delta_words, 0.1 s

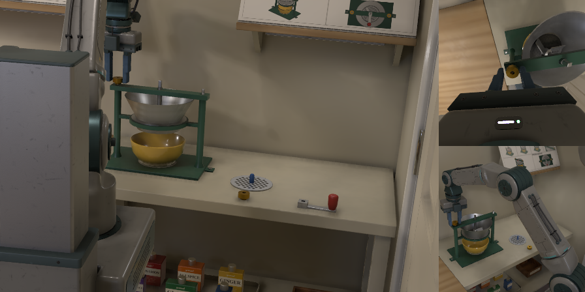R -235 426 1835, 0 100 2, 96 0 -29, 35. Camera 1468, 2 31 95, 100 -6 0

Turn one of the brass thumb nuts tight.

R right 1 ccw 29
